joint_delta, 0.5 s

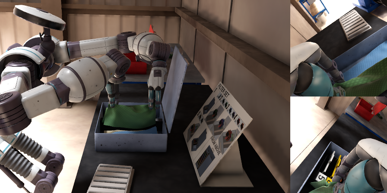R joints 125 81 -74 124 126 -77 -46, 510 -286 1009, -1 1 -100, -1 100 1, 0, tips 22 54 150, 31 71 154, 6 67 152. L joints 134 7 -88 82 110 -60 -19, 693 -287 1006, -1 2 -100, 1 100 2, 0, tips 23 -52 151, 32 -69 155, 6 -64 152. Torso joints 308. Base. Camera 593 -1654 1535, 4 94 -34, 100 -3 3

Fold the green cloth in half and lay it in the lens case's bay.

R471524490496513528449500t503522490i499481492m500495497 L497475481479496494501500t502474488i497520491m500505497 T505
